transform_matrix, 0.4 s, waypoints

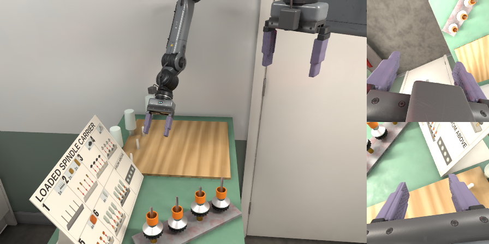R 358 -490 170, 62 31 -72, 45 -89 0, 69. L 392 -3 538, 0 0 -100, 0 -100 0, 94. Base. Camera 993 263 738, -63 -61 -47, -69 73 -1
right matrix: 0.648 0.446 0.618 0.358 0.320 -0.895 0.311 -0.490 0.692 -0.004 -0.722 0.170; gripper: 0.069
left matrix: 1.000 0.001 0.000 0.392 0.001 -1.000 0.000 -0.003 0.000 0.000 -1.000 0.538; gripper: 0.094
base: 0.000 0.000 0.000

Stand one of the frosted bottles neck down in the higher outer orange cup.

right matrix: 0.788 0.296 0.539 0.359 0.243 -0.955 0.169 -0.638 0.565 -0.002 -0.825 0.185; gripper: 0.072
left matrix: 1.000 0.001 0.000 0.392 0.001 -1.000 0.001 -0.003 0.000 -0.001 -1.000 0.538
